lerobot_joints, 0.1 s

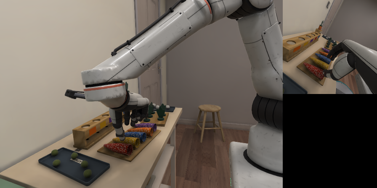R joints -41 20 104 -83 110 106, 534 146 868, 17 -30 -94, 11 -94 33, 54, tips 22 29 177, 34 104 178, 9 104 178, -14 57 94, -30 55 85. Torso joints 356. Base. Camera 227 621 1103, 44 -88 -19, -90 -44 -4
{"j1.pos": -41.2, "j2.pos": 20.4, "j3.pos": 103.6, "j4.pos": -83.4, "j5.pos": 109.6, "j6.pos": 105.9, "grip.pos": 39, "thumb_x.pos": 21.6, "thumb_y.pos": 29.0, "thumb_z.pos": 177.1, "index_x.pos": 33.8, "index_y.pos": 103.8, "index_z.pos": 177.9, "middle_x.pos": 9.0, "middle_y.pos": 104.1, "middle_z.pos": 177.7, "ring_x.pos": -13.9, "ring_y.pos": 56.9, "ring_z.pos": 94.0, "little_x.pos": -29.9, "little_y.pos": 55.4, "little_z.pos": 84.5, "t1.pos": 356.4, "forward.pos": 0.0, "left.pos": 0.0, "turn_left.pos": 0.0}

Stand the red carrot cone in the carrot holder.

{"j1.pos": -43.5, "j2.pos": 27.5, "j3.pos": 99.0, "j4.pos": -87.8, "j5.pos": 115.5, "j6.pos": 110.7, "grip.pos": 39, "thumb_x.pos": 21.6, "thumb_y.pos": 29.1, "thumb_z.pos": 177.1, "index_x.pos": 33.7, "index_y.pos": 104.3, "index_z.pos": 177.6, "middle_x.pos": 8.8, "middle_y.pos": 103.7, "middle_z.pos": 177.4, "ring_x.pos": -14.7, "ring_y.pos": 57.0, "ring_z.pos": 94.1, "little_x.pos": -29.5, "little_y.pos": 55.4, "little_z.pos": 84.3, "t1.pos": 356.4, "forward.pos": 0.0, "left.pos": 0.0, "turn_left.pos": 0.0}
